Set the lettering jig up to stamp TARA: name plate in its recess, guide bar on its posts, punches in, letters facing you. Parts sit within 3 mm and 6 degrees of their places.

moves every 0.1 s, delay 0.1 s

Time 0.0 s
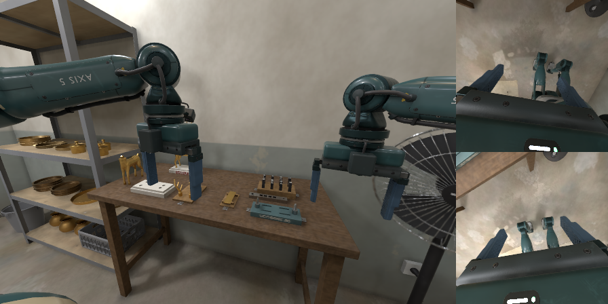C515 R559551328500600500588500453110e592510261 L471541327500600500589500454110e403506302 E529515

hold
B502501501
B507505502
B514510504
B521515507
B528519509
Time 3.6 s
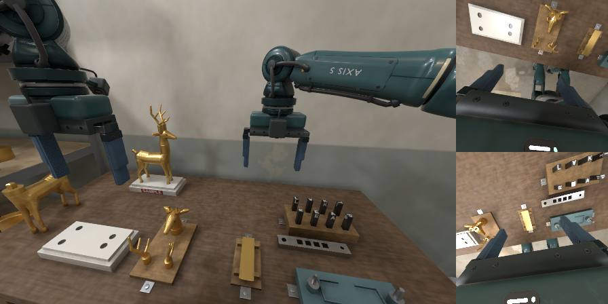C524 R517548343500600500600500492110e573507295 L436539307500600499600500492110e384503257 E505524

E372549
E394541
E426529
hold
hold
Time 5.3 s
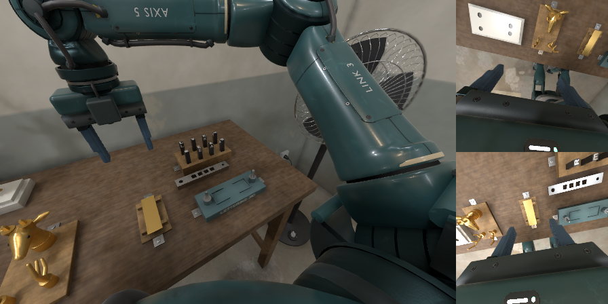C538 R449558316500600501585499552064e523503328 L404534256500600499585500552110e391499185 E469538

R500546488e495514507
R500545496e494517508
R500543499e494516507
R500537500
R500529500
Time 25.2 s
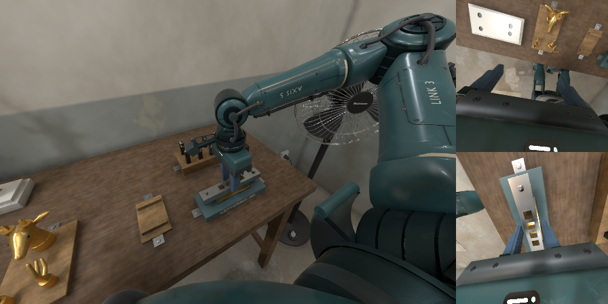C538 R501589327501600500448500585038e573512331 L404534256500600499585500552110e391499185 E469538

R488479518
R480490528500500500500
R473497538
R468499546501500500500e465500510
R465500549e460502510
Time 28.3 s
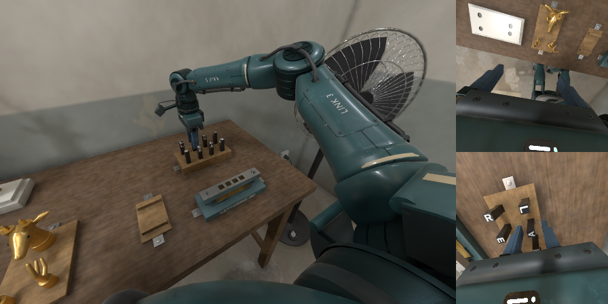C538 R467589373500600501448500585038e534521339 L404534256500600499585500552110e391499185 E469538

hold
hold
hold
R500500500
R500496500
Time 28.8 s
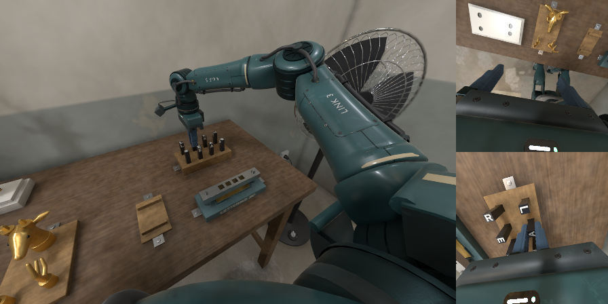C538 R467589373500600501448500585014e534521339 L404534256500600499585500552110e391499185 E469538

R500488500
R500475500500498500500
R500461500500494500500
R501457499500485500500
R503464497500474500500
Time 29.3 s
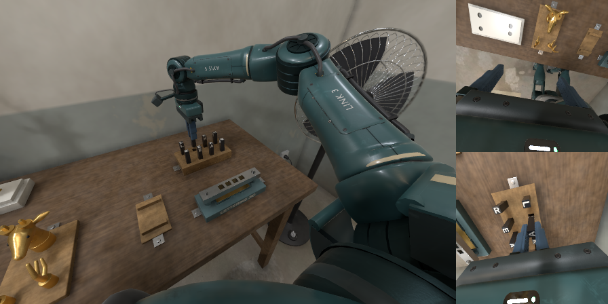C538 R467578373500600501444499583013e534517338 L404534256500600499585500552110e391499185 E469538

R507475494500464500500
R511488491500458500500
R515497487500455500500
R520500483500453500500e528498501
R523499479500454500500e532498500
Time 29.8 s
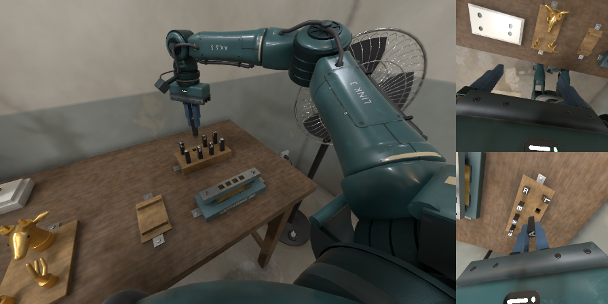C538 R472567369500600501404500528013e541514337 L404534256500600499585500552110e391499185 E469538

R526499476500454500500e535501499
R528500474500454500500e536503498
R528500474500455499500
R528500472500454499500
R528500472499454499500
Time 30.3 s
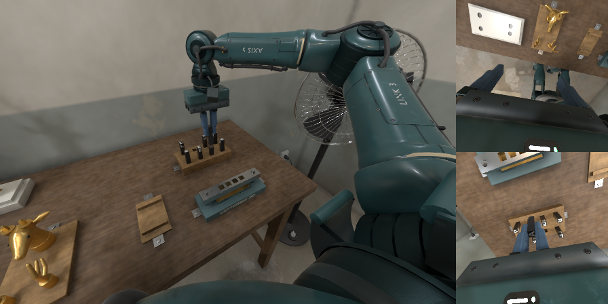C538 R487567356500600501417500444013e560515337 L404534256500600499585500552110e391499185 E469538

R527499472499454500500
R526499472499455500500e528508493
R524503472500455499500e525508493
R521508474500454499500e521510494
R517513478499456499500e518513496
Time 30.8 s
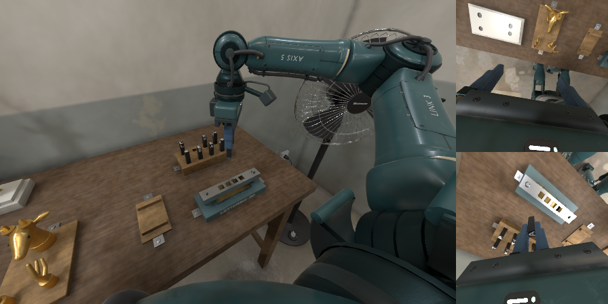C538 R501568341500600501490501400013e577520333 L404534256500600499585500552110e391499185 E469538

R513516483499462500500e514513497
R509515487499472500500e509510498
R506508491500484500500e506505498
R503502495500492500500
R501500498
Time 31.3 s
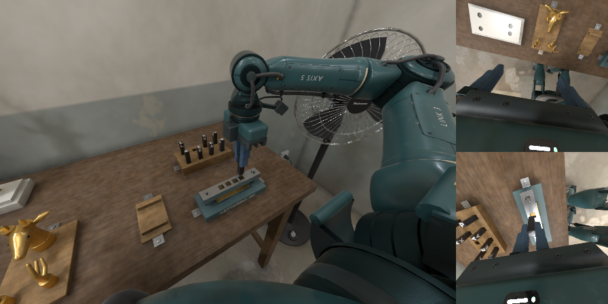C538 R508575332500600501550501413013e584526332 L404534256500600499585500552110e391499185 E469538

hold
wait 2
R500501500
R500503501
R501505501
R501505501
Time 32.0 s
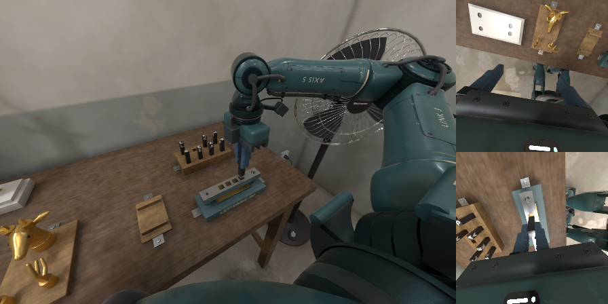C538 R509575331500600500552500415013e584526332 L404534256500600499585500552110e391499185 E469538

R500505500
R500505500
R500505500
R500506500
R500506500
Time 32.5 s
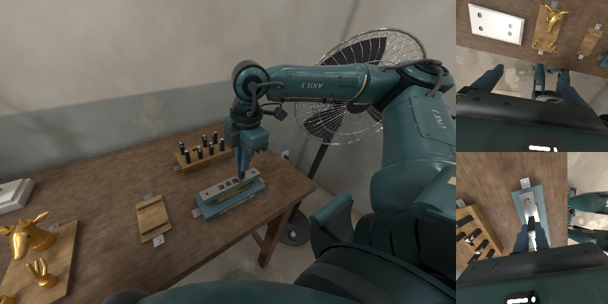C538 R509578332500600500552500415013e584527332 L404534256500600499585500552110e391499185 E469538

R500505500
R500505500
R500505500
R500505500
R500505500
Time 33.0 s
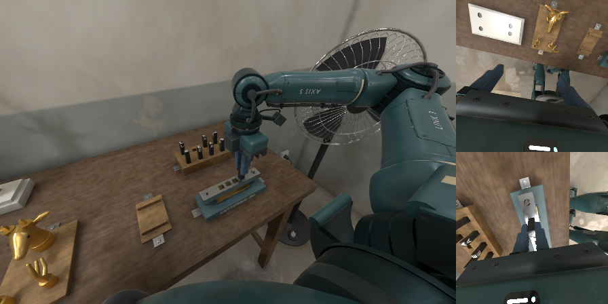C538 R509582332500600500552500415013e585529332 L404534256500600499585500552110e391499185 E469538

R500505500
R500505500
hold
hold
R500500500500500500516
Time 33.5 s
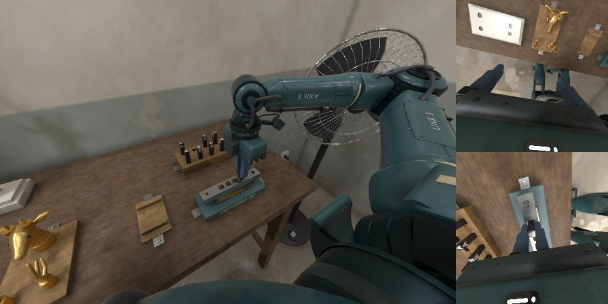C538 R509584332500600500552500415013e585530332 L404534256500600499585500552110e391499185 E469538

hold
hold
hold
hold
R500495500
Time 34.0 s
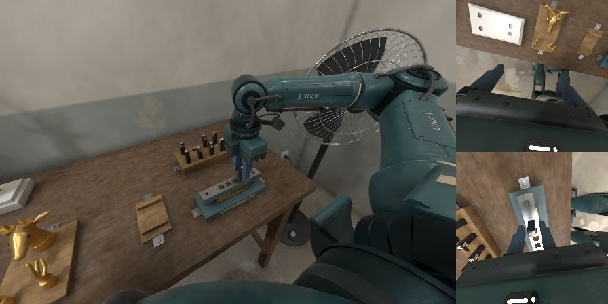C538 R509584332500600500552500415029e585530332 L404534256500600499585500552110e391499185 E469538

R500487500
R499479500500494500500
R498472501500486500500
R492476504500475499500e490487502
R482487510500464499500
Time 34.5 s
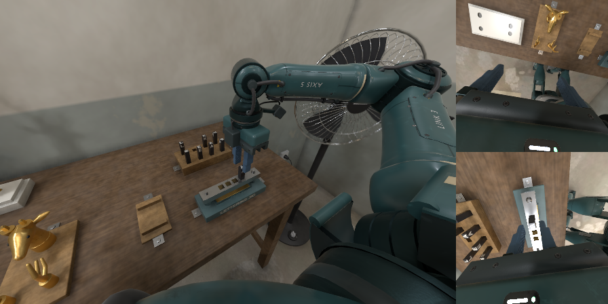C538 R508576332500600500560500420029e584527332 L404534256500600499585500552110e391499185 E469538

R470497517500458500500
R458500524500455500500
R450500527500454500500e450497516
R446500529500453500500e446498513
R448500529500456501500e447500509
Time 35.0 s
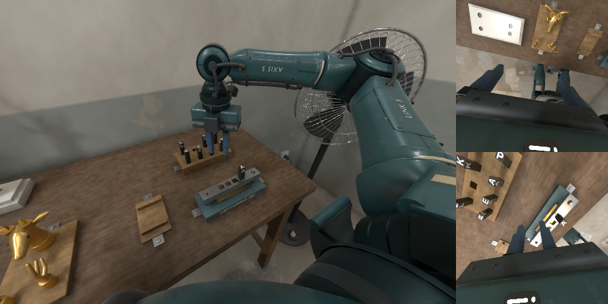C538 R490572342501600500599499486029e565524339 L404534256500600499585500552110e391499185 E469538

R452501527500460501500e450502505
R461503522501468501500
R473507515501480500500
R485514509501490500500
R494522504
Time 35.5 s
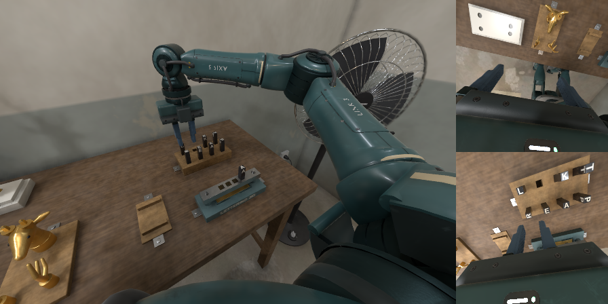C538 R467574354501600499587499550029e540525341 L404534256500600499585500552110e391499185 E469538

R499526501
R501528501
R501524500
R500516500
R500508500
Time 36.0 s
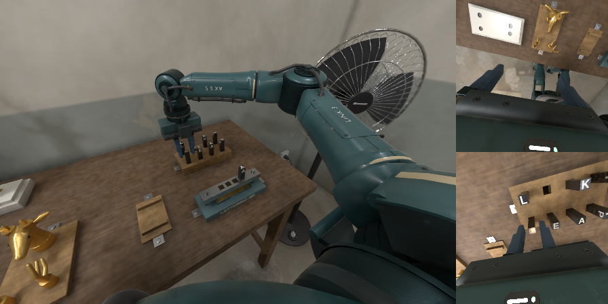C538 R465587355501600500585499552029e539532343 L404534256500600499585500552110e391499185 E469538

hold
hold
R500500500500500500471
hold
hold
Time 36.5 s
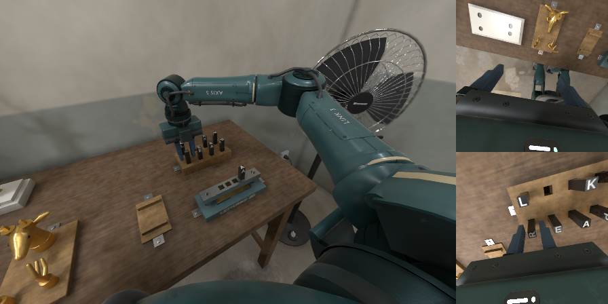C538 R465589355501600500585499552026e539533343 L404534256500600499585500552110e391499185 E469538

hold
hold
R500495500
R500487500
R499473500500502501500
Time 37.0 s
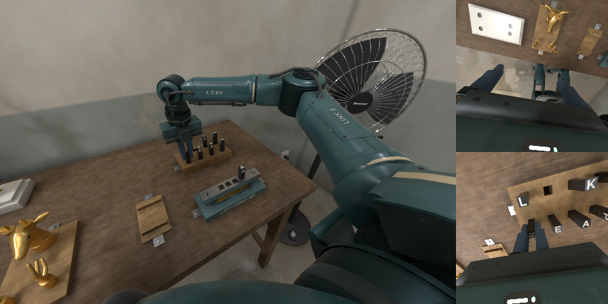C538 R465589355501600500585499552014e539532343 L404534256500600499585500552110e391499185 E469538

R499460499500506500500
R502457499500516500500
R504461498500528500500e502478494
R512473496500537500500e512481495
R523487491500543500500e525488497
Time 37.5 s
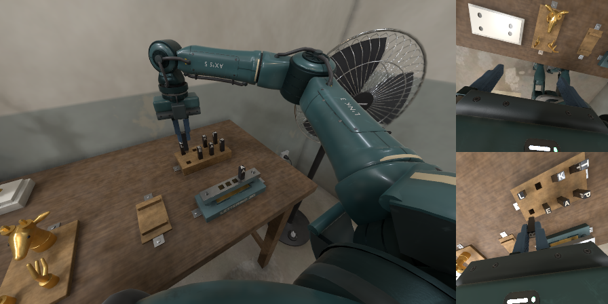C538 R466570355500600500596500529013e540523341 L404534256500600499585500552110e391499185 E469538

R536496485500545500500
R546499478499546500500
R551501471499546500500
R551504466499545500500
R545510465499539500500e547503487
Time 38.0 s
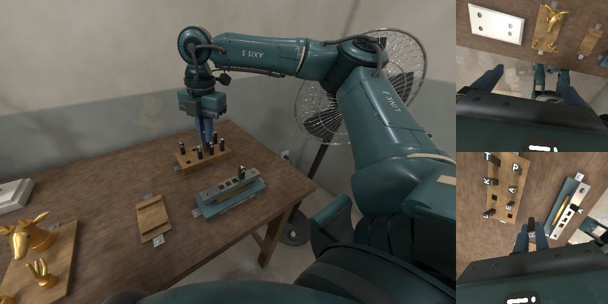C538 R486566345499600500585501448013e561520338 L404534256500600499585500552110e391499185 E469538

R536517467499529500500e537504487
R525518473499518499500e525508492
R514514482e515507496
R507509491500502500500
hold
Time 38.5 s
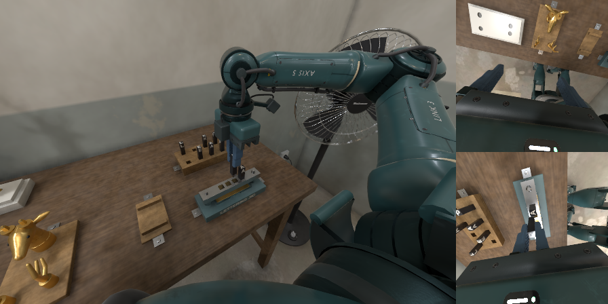C538 R504574330499600500552500415013e579523333 L404534256500600499585500552110e391499185 E469538

R500500499
hold
hold
R500501500
R500504500
R500505500
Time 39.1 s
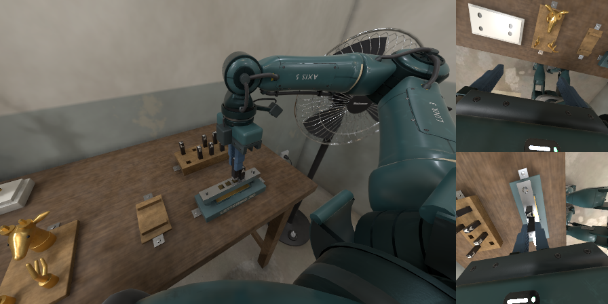C538 R504575329499600500552501415013e580523333 L404534256500600499585500552110e391499185 E469538

R500505500
R500506500
R500506500
R500505500
R500505500
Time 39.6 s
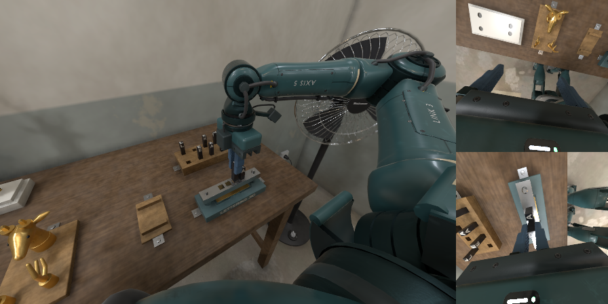C538 R504578329499600500552501415013e580525333 L404534256500600499585500552110e391499185 E469538

R500505500
R500505500
R500505500
R500505500
R500505500
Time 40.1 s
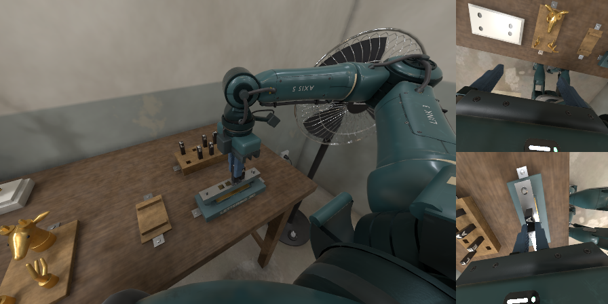C538 R504581329499600500552501415013e580526334 L404534256500600499585500552110e391499185 E469538

R500505500
R500506500
R500505500
hold
hold
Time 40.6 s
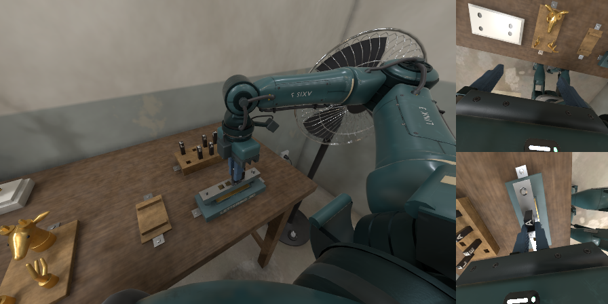C538 R504584329499600500552501415013e580527334 L404534256500600499585500552110e391499185 E469538

R500500500500500500516
hold
hold
hold
hold
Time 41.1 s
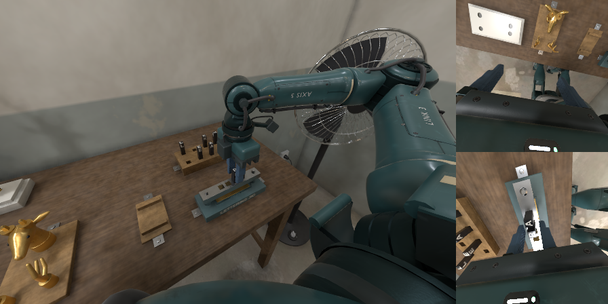C538 R504584329499600500552501415029e580527334 L404534256500600499585500552110e391499185 E469538

R500494500
R500486500
R500480500
R500477500
R498483504500500499500
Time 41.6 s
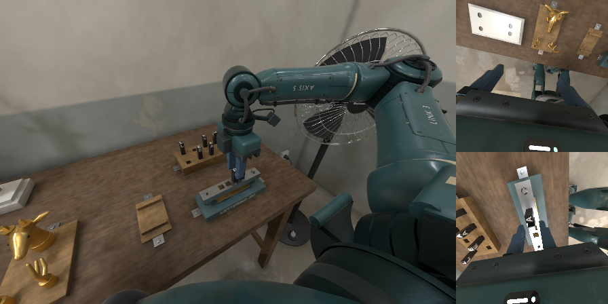C538 R504580329499600500552501415029e580525333 L404534256500600499585500552110e391499185 E469538

R494493511
R487499523e487495505
R481500536e480495507
R476500546e472498510
R472501553e467499511
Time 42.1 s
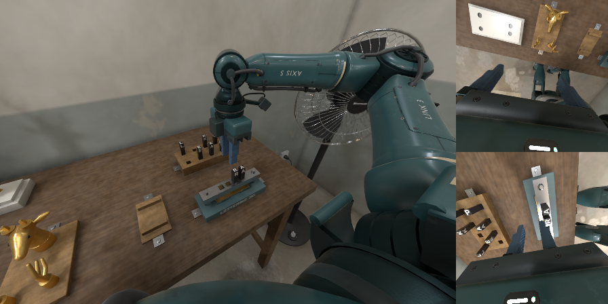C538 R499574339500600500552500414029e574523335 L404534256500600499585500552110e391499185 E469538

R472501553e464499510
R476501546
R482501535
R488503522
R494510511
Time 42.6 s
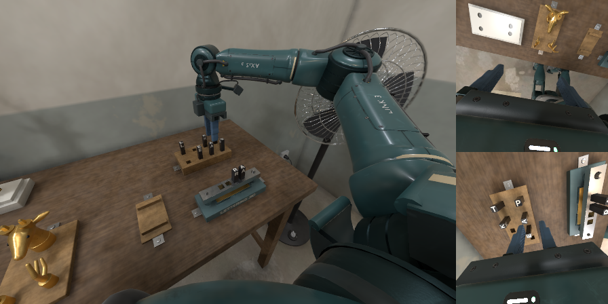C538 R485574364500600499552499414029e557523340 L404534256500600499585500552110e391499185 E469538

R498518504
R500525501
R500527500
R500522500
R500515499
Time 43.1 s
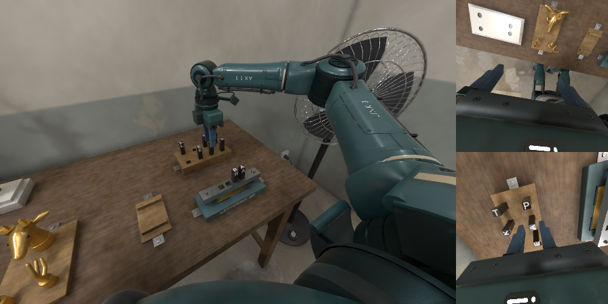C538 R484585367500600500552500415029e555527342 L404534256500600499585500552110e391499185 E469538

R500508499
hold
hold
R500500501500500500471
hold
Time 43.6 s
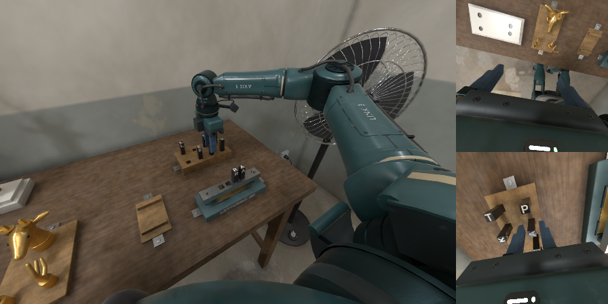C538 R484589367500600500552500415029e555529342 L404534256500600499585500552110e391499185 E469538

R500500500
hold
hold
R500494500
R500486500
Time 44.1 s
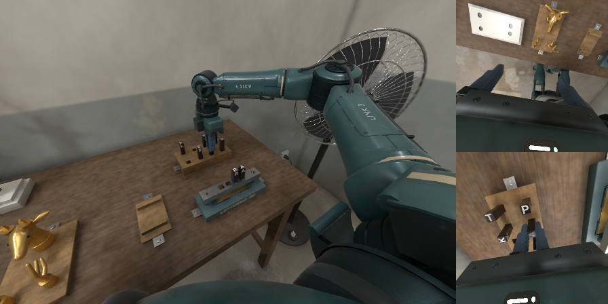C538 R484589367500600500552500415014e555529342 L404534256500600499585500552110e391499185 E469538

R500472500
R500459500e498480495
R501453494
R502453486
R505466473
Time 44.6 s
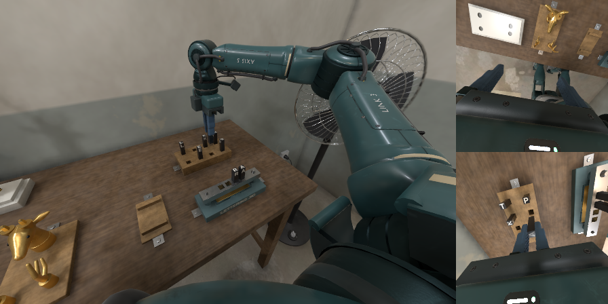C538 R484569365500600500552500415013e555522340 L404534256500600499585500552110e391499185 E469538

R510481460
R515497449
R519510443e528499493
R521520445e528504494
R522526450e524509496
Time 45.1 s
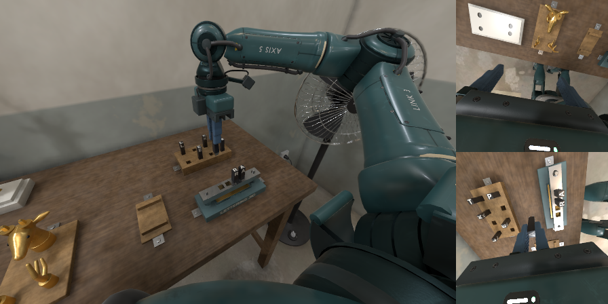C538 R492565340500600501552501415013e566517336 L404534256500600499585500552110e391499185 E469538

R518524464e519509497
R513517478e513507498
R507509488e507504499
R502503496499500500500e503502500
Re501500500
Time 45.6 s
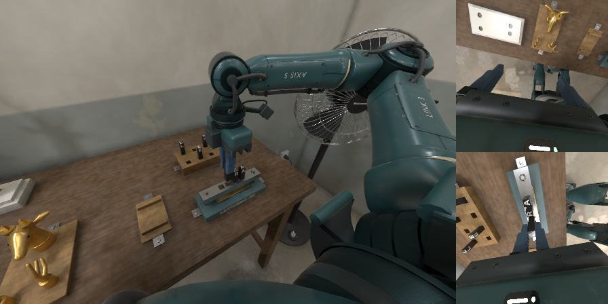C538 R499575326500600500552500415013e574521335 L404534256500600499585500552110e391499185 E469538

R500500500
hold
R500502500
R500504500
R500505500
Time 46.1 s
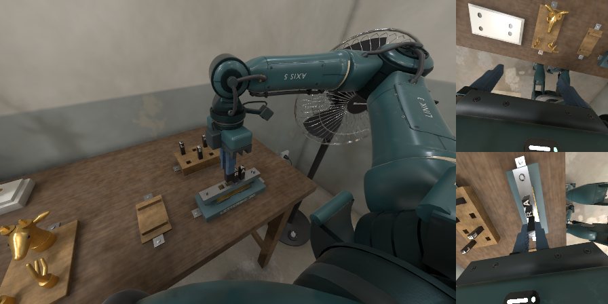C538 R499575326500600500552500415013e575521335 L404534256500600499585500552110e391499185 E469538

R500505500
R500505500
R500505500
R500505500
R500505500
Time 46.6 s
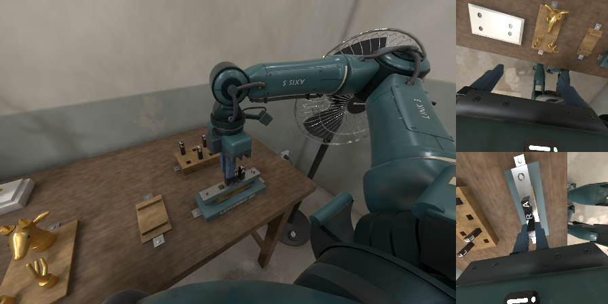C538 R499578326500600500552500415013e574523335 L404534256500600499585500552110e391499185 E469538

R500506500
R500506500
R500505500
R500505500
R500505500
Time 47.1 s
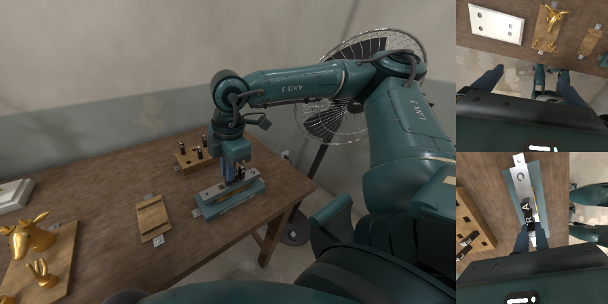C538 R499581326500600500552500415013e575524336 L404534256500600499585500552110e391499185 E469538

R500505500
R500505500
R500505499
hold
hold
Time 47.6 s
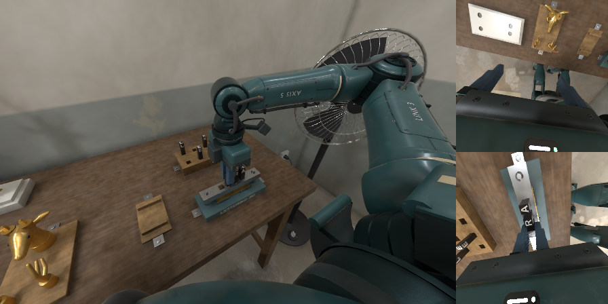C538 R500584326500600500552500415013e574525336 L404534256500600499585500552110e391499185 E469538

R499500500500500500516
hold
hold
hold
hold
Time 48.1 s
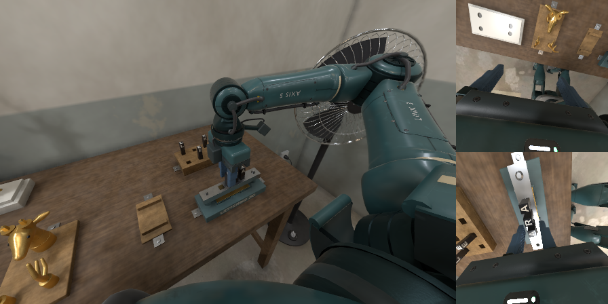C538 R499584326500600500552500415029e574525336 L404534256500600499585500552110e391499185 E469538

R500495500
R500488500
R500480501500505500500
R500473502500512500500e501486495
R498476508500522500500e500486495
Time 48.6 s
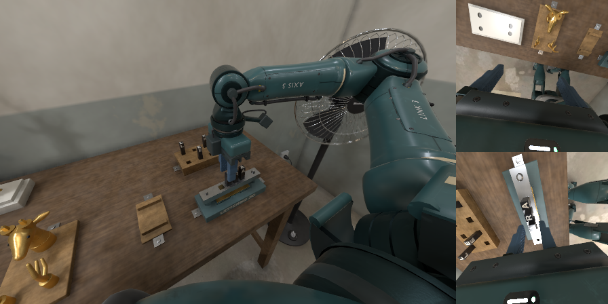C538 R499578326500600500547500412029e574523335 L404534256500600499585500552110e391499185 E469538

R496487518500533500500e497492498
R493496532500540500500e494496501
R491499545500543499500e489497503
R489500553500544499500e484498505
R488501558500544500500e480498506
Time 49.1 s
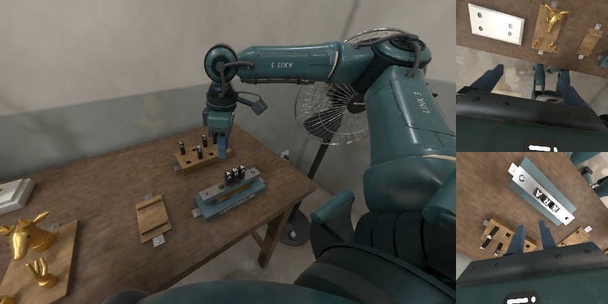C538 R496572342500600500480500402029e572519335 L404534256500600499585500552110e391499185 E469538

R487501561501543500500
R487501561501541500500
R487500558501534500500
R489501551501523500500
R492504539501513500500
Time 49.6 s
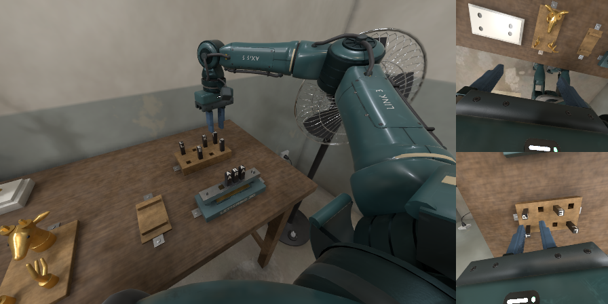C538 R488572374500600500419500441029e557519339 L404534256500600499585500552110e391499185 E469538

R494508527501505500500
R496514515
R499522505
R500527501
R500527500
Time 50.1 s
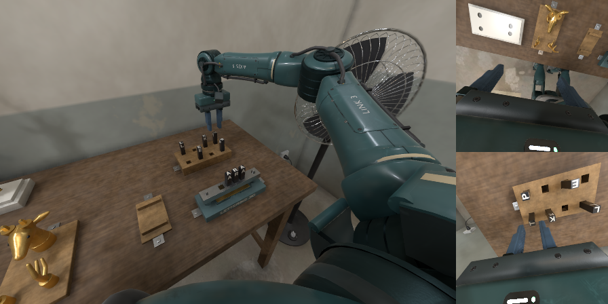C538 R486580385500600500415500448029e548523341 L404534256500600499585500552110e391499185 E469538

R500522500
R500515500e500503501
R500508500
hold
R500501500
